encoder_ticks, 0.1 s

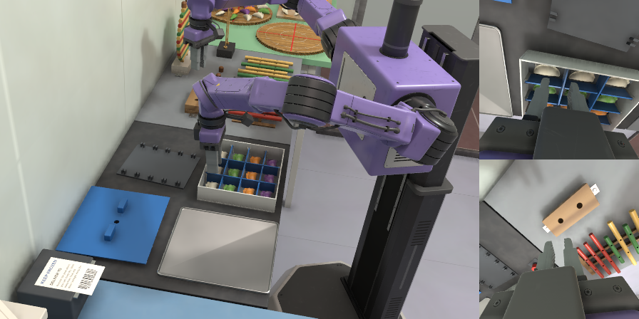R joints 153 82 31 107 61 112 -145, 440 -440 162, 0 0 -100, -77 -64 0, 18. L joints 111 3 59 85 -35 -81 69, 459 -35 75, -10 4 -99, -37 -93 0, 32. Torso joints 686. Base. Camera 726 1117 926, -23 -79 -57, -97 22 9
3787,2984,2402,3265,2743,3320,395,18,3316,2083,2717,3012,1646,1125,2832,32,686,0,0,2048

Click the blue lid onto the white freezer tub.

3787,2985,2402,3265,2743,3320,394,18,3307,1991,2742,2977,1622,1151,2890,32,686,0,0,2048
